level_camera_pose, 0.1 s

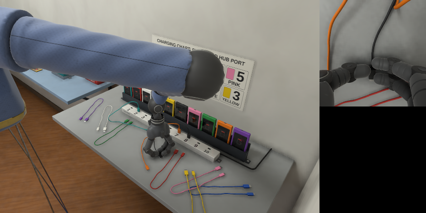R 4 806 825, 5 99 -10, 89 0 46, 3, tips 0 -15 159, 15 7 160, -15 13 161. Base. Camera 1661, 0 54 84, 100 -1 0
R501701456505599490589500546003t500500500i500500500m500500500 B500500500

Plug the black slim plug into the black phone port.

R501702456505599490589500546000t500504498i500497498m500496498
